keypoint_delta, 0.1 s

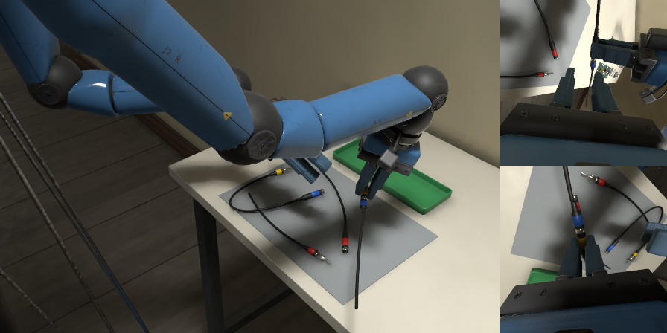R 205 598 728, -28 96 7, -93 -28 22, 12. L 115 567 747, 71 57 -42, 49 -82 -29, 30. Base. Camera 1570, -1 60 80, 100 2 0

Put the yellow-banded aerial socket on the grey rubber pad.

R496513492513501493534512483 L500500500503496499498504501 B500500500
